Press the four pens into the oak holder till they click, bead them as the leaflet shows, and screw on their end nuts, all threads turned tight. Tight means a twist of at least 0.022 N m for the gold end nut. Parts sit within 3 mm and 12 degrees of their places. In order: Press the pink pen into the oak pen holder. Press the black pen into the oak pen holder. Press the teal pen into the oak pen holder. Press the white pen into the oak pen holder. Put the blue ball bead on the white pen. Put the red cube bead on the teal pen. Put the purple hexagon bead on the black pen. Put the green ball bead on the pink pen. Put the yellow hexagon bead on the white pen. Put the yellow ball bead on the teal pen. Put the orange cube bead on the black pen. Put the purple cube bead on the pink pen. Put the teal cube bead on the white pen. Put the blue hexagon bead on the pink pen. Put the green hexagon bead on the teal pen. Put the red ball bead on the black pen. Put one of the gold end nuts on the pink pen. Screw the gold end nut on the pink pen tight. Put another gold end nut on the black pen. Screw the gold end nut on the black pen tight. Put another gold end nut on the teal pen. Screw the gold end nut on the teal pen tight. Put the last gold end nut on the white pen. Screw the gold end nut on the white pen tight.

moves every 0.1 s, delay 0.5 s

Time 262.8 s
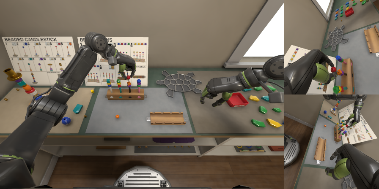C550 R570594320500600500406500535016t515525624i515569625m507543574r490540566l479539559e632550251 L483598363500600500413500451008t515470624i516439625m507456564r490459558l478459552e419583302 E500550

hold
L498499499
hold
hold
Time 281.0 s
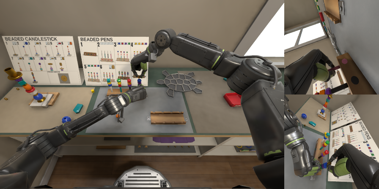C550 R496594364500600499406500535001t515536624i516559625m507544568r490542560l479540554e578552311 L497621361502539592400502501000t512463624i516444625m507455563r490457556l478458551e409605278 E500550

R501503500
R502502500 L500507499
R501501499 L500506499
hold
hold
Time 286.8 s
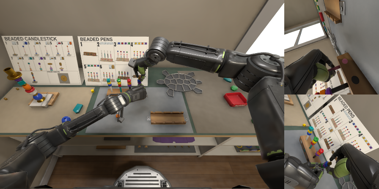C550 R496597363500600500439500579009t515530624i515565626m507543570r490540562l478540556e580548310 L497621361501539592400501501000t512463624i516444625m507455563r490457556l478458551e409605278 E500550

R509499500
R511500500m500501501
R512499497i500496499
R510499490e512496495
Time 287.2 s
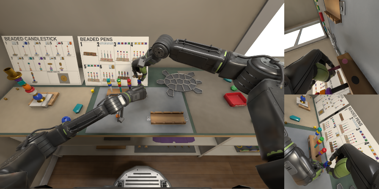C550 R497597363500600500422500563009t515529624i515564626m506543572r490540564l478539559e581551310 L497621361501539592400501501000t512463624i516444625m507455563r490457556l478458551e409605278 E500550

R506500484i501495498
R496500484
R487500490i500498499
R485499500i500501501
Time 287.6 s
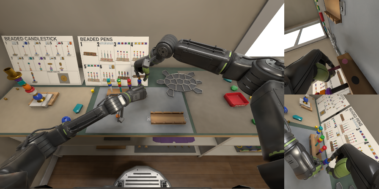C550 R500597363500600500421500562011t515529624i515567626m506543574r490540566l479539560e585551308 L497621361501539592400502501000t512463624i516444625m507455563r490457556l478458551e409605278 E500550

R489499509
R495499512i500502501
R501499511
R506499509i499502500
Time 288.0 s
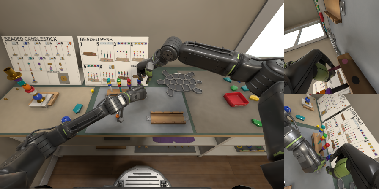C550 R502597358500600500421500562008t515529624i516562624m507544574r490540566l479539560e588550307 L496621361501539592400501501000t512463624i516444625m507455563r490457556l478458551e408605278 E500550

R510500506i499500500
R512500502
R512500496
R508500491i500496499
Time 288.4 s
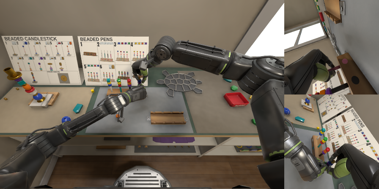C550 R497597360500600500421500561009t515529624i516562625m507544574r490540566l479539560e583550309 L497621361501539592400502501000t512463624i516444625m507455563r490457556l478458551e409605278 E500550

R502500487i500495499
R495499488i500495499
R489499491i500498499
R488500498
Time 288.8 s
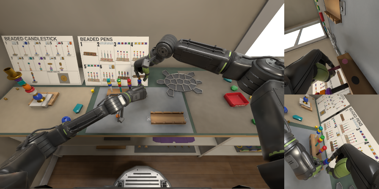C550 R500597363500600500421500562011t515529624i515568626m507544574r490540566l479539560e584551308 L497621361501539592400502501000t512463624i516444625m507455563r490457556l478458551e409605278 E500550

R490500504i499502500
R495500508i499504501
R500499511i499505502e495496502
R506499510i498506502e498498501
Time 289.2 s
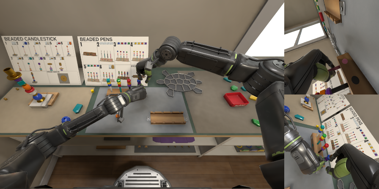C550 R501597359500600500422500562008t515529624i515562625m507544574r490540566l479539560e587551307 L496621361501539592400501501000t512463624i516445625m507455563r490457556l478458551e408605278 E500550

R511499509i498506501e503500499
R513501503i499501500
R513500496i500499500 L499505499
R510499489i500497500
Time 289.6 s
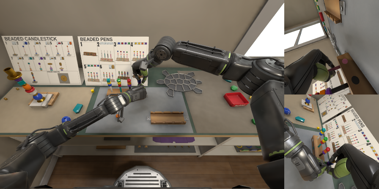C550 R497597360500600500421500561007t515529624i516559624m507544574r490540566l479539560e583551309 L497621361501539592400502501000t512463624i516444625m507455563r490457556l478458551e409605279 E500550

R506499484
R496499485i500495499
R486500490
R485500499
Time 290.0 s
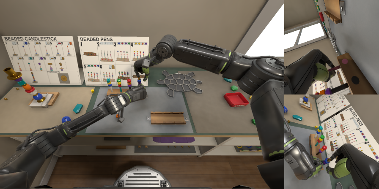C550 R500598363500600500421500562011t515529624i514568626m507544574r490540566l479539560e584550308 L497621361501539592400502501000t512463624i516445625m507455563r490457556l478458551e409605278 E500550

R489500508 L499506499
R495499512i500501500
R501499512
R506499510i499506501
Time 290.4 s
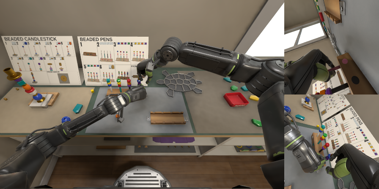C550 R502597358500600500421500562010t515529624i515564626m507544574r490540566l479539560e588550307 L496621361501539592400501501000t512463624i516445625m507455563r490457556l478458551e408605278 E500550

R511500509i498506501
R514500503
R513500496
R509499489i500497499
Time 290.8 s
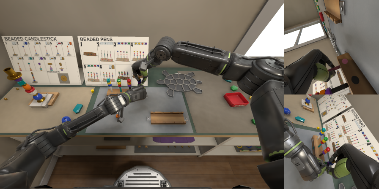C550 R497598360500600500421500561007t515529624i516559624m507544574r490540566l479539560e583551309 L497621361501539592400502501000t512463624i516444625m507455563r490457556l478458551e409605278 E500550

R506499484e510496496
R497500484i501494499
R486500488i501494499
R484499499i500498500
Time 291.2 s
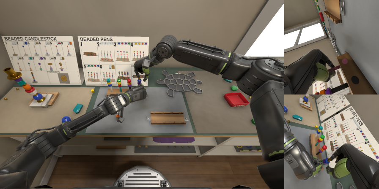C550 R500598363500600500421500562011t515529624i515568626m507544574r490540566l479539560e584551308 L497621361502539592400502501000t511463624i516444625m507455563r490457556l478458551e409605278 E500550

R489499509i500500501
R495499512
R500499511i499504501 L500506499
R506499510i498508501
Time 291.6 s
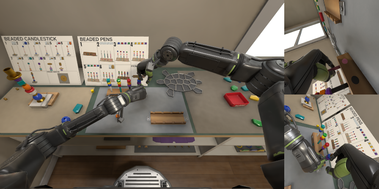C550 R502597358500600500422500562010t515529624i515564625m507544574r490540566l479539560e588550307 L496620361501539592400501501000t511463624i516444625m507455563r490457556l478458551e408605278 E500550

R511499511i497512502
R515499509i497514503
R518499506i496516503
R518499501i496516503 L500507499
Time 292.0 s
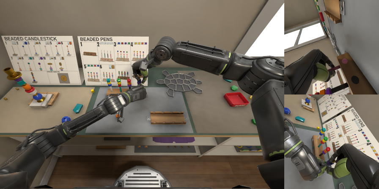C550 R497598360500600500421500561006t515529624i517557624m507544574r490540566l479539560e583550309 L496620361501539592400502501000t511463624i516444625m507455563r490457556l478458551e409605278 E500550

R516500496i495514502
R507501495i495510501
R495501497i496505500 L499507499
R489501503i496502500e489496505
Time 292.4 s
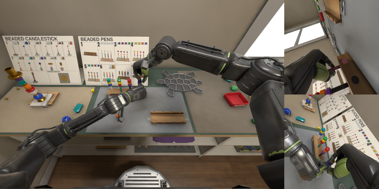C550 R498598361500600499420500560006t515529624i517556623m507544574r490540566l479539560e584551309 L497621362501539592400502501000t511462624i516443625m507455563r490457556l478458551e409605279 E500550

R490500510i497502500 L500507499
R495500512i497503500
R501501512i497502500
R505500509i498498500 L500506499
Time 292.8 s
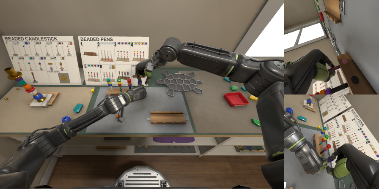C550 R501597357500600500420500561012t515529624i515570626m507544574r490540566l479539560e588551307 L497621361501539592400501501000t511462624i516444625m507455563r490457556l478458551e409605279 E500550

R508499506i500495499
R508499503i501494499
hold
hold
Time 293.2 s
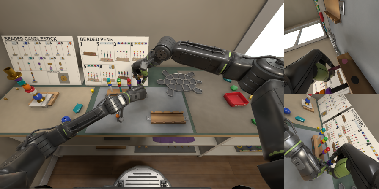C550 R498597360500600500421500561013t515529624i514571626m507544574r490540566l479539560e584550309 L497620361501539592400502501000t511462624i516444625m507455563r490457556l478458551e409605279 E500550

Ri501497499
hold
Ri500496499
R501499502i500496500
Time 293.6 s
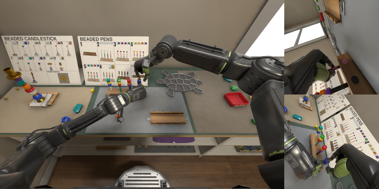C550 R500598363500600500421500562011t515529624i515567626m507544574r490540566l479539560e584551309 L496620361501539592400502501000t511462624i516444625m507455563r490457556l478458551e408605278 E500550

R500499503
R492500500
R487500497i500501500
R491500497
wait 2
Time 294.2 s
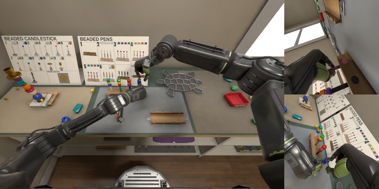C550 R500598364500600500421500562010t515529624i515564625m507544574r490540566l479539560e584551309 L496620361501539592400502501000t511462624i516444625m507455563r490457556l478458551e409605278 E500550

hold
hold
R500498500
R500497500
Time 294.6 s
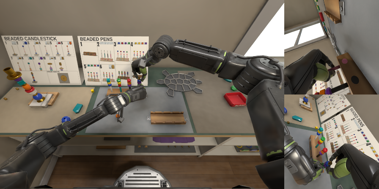C550 R496598363500600500421500562009t515529624i515563625m507544574r490540566l479539560e581551310 L496620361501539592400502501000t511462624i516444625m507455563r490457556l478458551e409605278 E500550

R500497500
R501497500
hold
hold
hold
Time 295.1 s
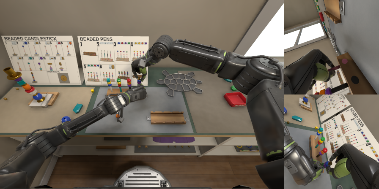C550 R496598363500600500421500562009t515529624i515563625m507544574r490540566l479539560e581551310 L496620361501539592400502501000t511462624i516444625m507455563r490457556l478458551e409605278 E500550

Rt500505500i500495500
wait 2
Rt500504500i501495500
Rt500504500i500499500
Rt500501499i500498499
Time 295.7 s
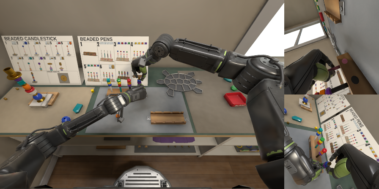C550 R496597364500600500421500562009t515529624i515563625m507544574r490540566l479539560e581550310 L496620361501539592400502501000t511462624i516444625m507455563r490457556l478458551e409605278 E500550

Rt500505498i501494498m500500498r500500498l500500499
Rt501509496i502489496m500500497r500500497l500500497
Rm500500497
R500499499t501509497m500500497r500500497
Rt501510498m500500497r500500497l501501498
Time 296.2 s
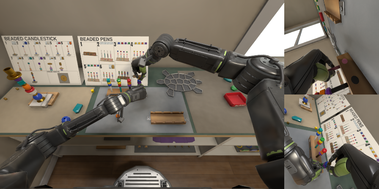C550 R496597364500600500421500562002t515534625i516559626m507544574r490540566l479539560e581550310 L496620361501539592400502501000t511462624i516444625m507455563r490457556l478458551e409605278 E500550

Rm500500497l501501498
Rt501510497m500500497r500500497l501501498
Rt501506498i501494498m500500502r500500502l500499502
Rt500496500i500504500m500500504r500500504l500499503
Rt499495500i502504500m500500505r500500505l500499504
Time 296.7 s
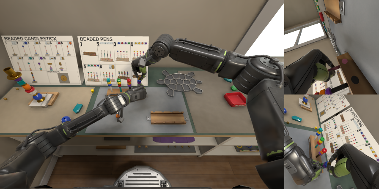C550 R496597364500600500421500562001t515535624i516557625m507544571r490540563l479539557e581550310 L496620361501539592400502501000t511462624i516444625m507455563r490457556l478458551e409605278 E500550

Rt495497500i505503500m500501504l500500503
Rt491501500i508499500r500500502
Rt489505500i509496500m500501502r500500502l500500502
Rt493506500i506494500m500500502r500500502
Rt500508499i501493499
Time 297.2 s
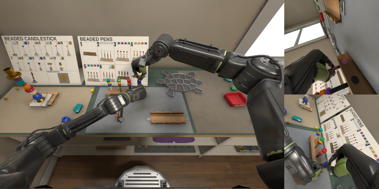C550 R496597363500600500421500562002t515534624i516558625m507544570r490540563l479539557e581550310 L496620361501539592400502501000t511462624i516444625m507455563r490457556l478458551e409605278 E500550

Rt507510498i496489497r500500501l500500501
Rt510512498i494488496m500500501r500500501
Rt510506499i496492497
Rt510506499r500500501
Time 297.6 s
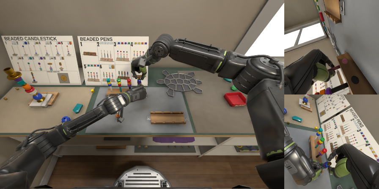C550 R496597363500600500421500562004t507533624i524560625m507545574r490540566l479539560e581550310 L496620361501539592400502501000t511462624i516444625m507455563r490457556l478458551e409605278 E500550

Rt510507498i497492497
Rt510508497i497492496m500500501l500500501
Rt509509497i496491496
Rt510511496
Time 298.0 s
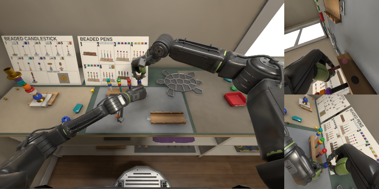C550 R496597363500600500421500562000t506540624i524553625m507545576r490540568l479539561e581550310 L496620361501539592400502501000t511462624i516444625m507455563r490457556l478458551e409605278 E500550

Ri497489496 Lt506471486
hold
hold
Rt503511496i501489496
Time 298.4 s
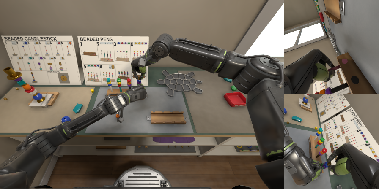C550 R496597364500600500421500562000t509537624i522555625m507545577r490540569l479539562e581550310 L496620361501539592400502501000t511462624i516444625m507455563r490457556l478458551e409605278 E500550

Rt502503498i501497498
Rt502496499i500504499r500500501
Rt502495500i499505500
L500506499
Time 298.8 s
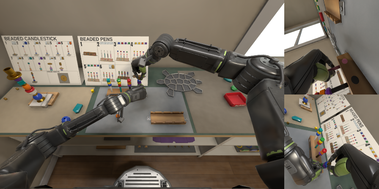C550 R496597364500600500421500562000t514536624i517557626m507545577r490540569l478539562e581550310 L496620361501539592400502501000t512463624i516444625m507455563r490457556l478458551e409605278 E500550

Rt500498500i500502500
Rt499499500
Rt499500500
Rm500500499
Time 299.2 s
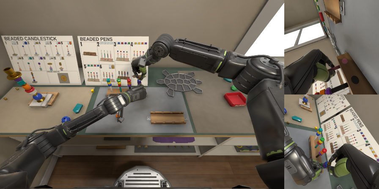C550 R496597363500600500421500562002t514534624i516558625m507545577r490540569l478539562e581550310 L496620361501539592400502501000t512462624i516444625m507455563r490457556l478458551e409605278 E500550

Ri499501501m500499498r500500497l500500498
Rl500500497
Rt500504500i500497500m500499498
Ri501494500
hold
Rt500503500i501495500
Rt500502500i500497499
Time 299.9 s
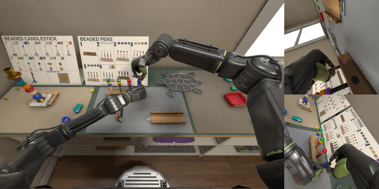C550 R496597363500600500421500562008t515530624i516562625m507545577r490540569l478539562e581550310 L496620361501539592400501501000t512462624i516444625m507455563r490457556l478458551e409605278 E500550

Rt500507498i501491497m500500498r500501498l501500499
Rt501513495i502486494m500500497r500500497l501500497
Rt502515495i503485494m500500497
R501499499500504500500t502515495i503484494m500500497r500500497
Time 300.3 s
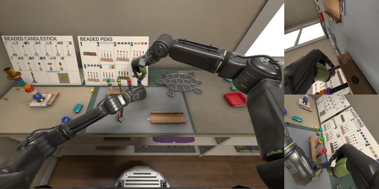C550 R496597363500600500421500562003t515533624i516559626m507544575r490540567l478539559e581550310 L496620361501539592400501501000t512462624i516444625m507455563r490457556l478458551e409605278 E500550

R501499499500519500500m500500497r500500497l501500498e498507500 Le501500500
R500499499500535500500t502512496i502487495m500500497l501500498
R500499499500544500500t502513496i502486495m500500497r500500497l500500498
R500499499500548499500t503514495i502485494m500500497l500500498
R500499500500550499500m500500497r499500497l500500498
R500499500501550500500m500500497l500501498
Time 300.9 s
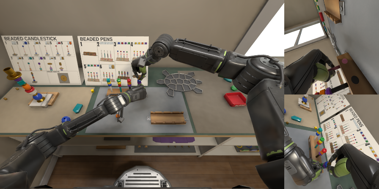C550 R496597363500600500423500564000t515535624i517557625m507544571r491540563l479539557e581550310 L496620361501539592400502501000t512463624i516444625m507455563r490457556l478458551e409605278 E500550

R500499499501536500500t505515495m500500497r500501498l500501498
R500499499500515499500
Ri502486495m500501498r500501499l500501499
R501499499500500500500
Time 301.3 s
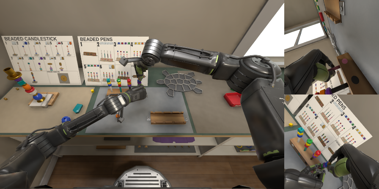C550 R496597363500600499474501597000t514535624i517557625m507544568r491540560l479539554e575550312 L496621361501539592400501501000t512463624i516444625m507455563r490457556l478458551e409605278 E500550

Rt506515495r499501499l500501499
Rt506514496i502487495
Rt502506498i500494498
Rt500499500i500501500r501499501l500499500
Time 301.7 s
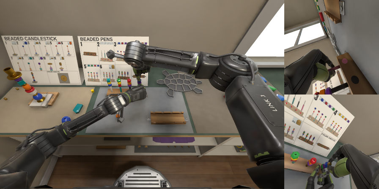C550 R496597363500600500524500597000t513535624i517556625m507544564r490540558l479540552e564550314 L497621361501539592400502501000t512462624i516444625m507455563r490457556l478458551e409605278 E500550

Rt500497500i500503500
R501499500t500496500i500504500
Rt501495500i499507499m500500502r500500502l501499503
Rt502496501m500499507r499501504
R501499499t502499500i499504500m500499504r499500505l501499506
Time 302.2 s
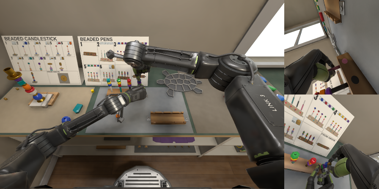C550 R496597363500600500524500597001t513534624i517557625m507545563r490541557l478542551e563550314 L496621361501539592400502501000t512462624i516444625m507455563r490457556l478458551e409605278 E500550

Rm499499507r500499504
Rm499499505r500499503
Rm500500505r500500502l500500502
R501495500t500499501m500500502r500500502l500500502
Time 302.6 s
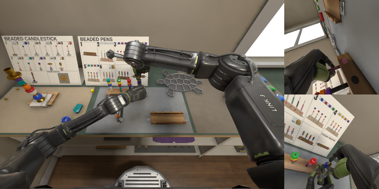C550 R496597363500600500524500597009t513530624i516562625m507545564r491540558l478540553e563550314 L497621361501539592400502501000t512462624i516444625m507455563r490457556l478458551e409605278 E500550

R501490500m500500502r500500502
R501487499
R500487499
R500491499
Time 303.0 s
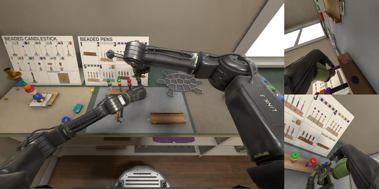C550 R496597363500600500524500597009t515530624i516565625m506543572r490540563l479539557e563550314 L497621361501539592400502501000t512462624i516444625m507455563r490457556l478458551e409605278 E500550

R501496499
hold
R501499500
Lt504474488i505525487
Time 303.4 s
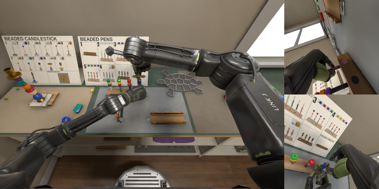C550 R496593363500600500524500597010t514529625i516565625m506543574r490540566l479539559e563549314 L497621361501539592400502501000t512462624i516444625m507455563r490457556l478458551e409605278 E500550

Lt502488496i502512496
L500507499t500501500i500499500
L500508499t500502500i500497500
Lt501504500i499496500
Lt503509500i499492500m500500502r500501502l500501501
L500498499t503508500i499492500m500500504r500502506l501502505
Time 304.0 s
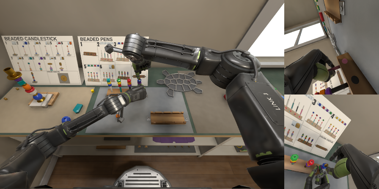C550 R496592363500600500524500597010t514529625i516565625m506543574r490540566l479539559e563548314 L497621361501539592400502501000t512463624i516444625m507455563r490457556l478458551e409605278 E500550

Lt503505500i500496500m500503506r500501504l500501504
Li500499500m500501507r500503504l501501506
Lm500499504r500502504
L501499499m500499504l501501504
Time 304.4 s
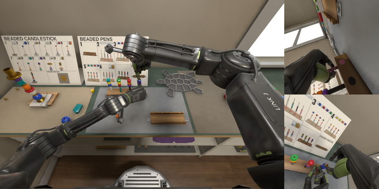C550 R496592363500600500524500597010t514529625i516565625m506543574r490540566l479539559e563548313 L496623360501540591400501501003t511466624i516440625m507455563r490457556l478458551e409605277 E500550

Ri499500500 Li500499500l500500502
R500497498501499499500 L501495492m500500502r500500502
R498493496502496498500 L500490482m500500502l500500501
R495493494504492495500 L493487473497499500500r500499502
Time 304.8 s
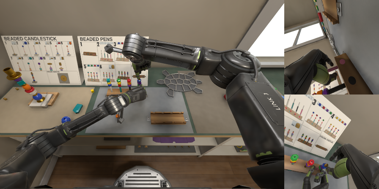C550 R496592363500600500524500597010t514529625i516565625m506543574r490540566l479539559e563548313 L496622360501541591400501501012t514473624i515434625m507457570r490460561l478460556e409605278 E500550

R493497491506489492500 L484488467492498499500
R491500490507487491500e496493500 L476492467488498498500i500501500
R491500490507486491500 L470496470485497498500
R492500490507486491500 L467498472483496498500
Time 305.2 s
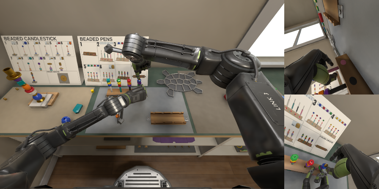C551 R496591363501600501523499597011t514528625i515565625m506543574r490540566l479539559e563547313 L496621358501541591400501501013t514473624i515433625m507456573r490461565l478461559e408605277 E500550

R493501490507486491500 L466500473482496498500
R493501490507486492500 L466500474482497498500
R493501490507486492500 L466499474482497498500
R494502491507486491500 L465499477483496498500
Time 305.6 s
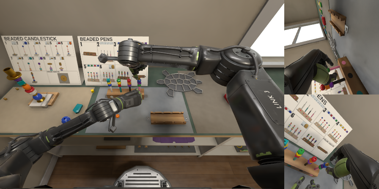C550 R493590360512599511505488599011t514528625i515565625m506543574r490540566l479539559e562545313 L488618345500553585400503498013t515473624i515433625m507456574r490460566l478461560e400602272 E500550

R495503491507486491500 L464500481483496499500
R495504492506486491500e498495500 L463500486482497499500
R495505492507486491500e499495500 L461500490482497498500
R496506493507486491500e500497500 L460500495482496497500
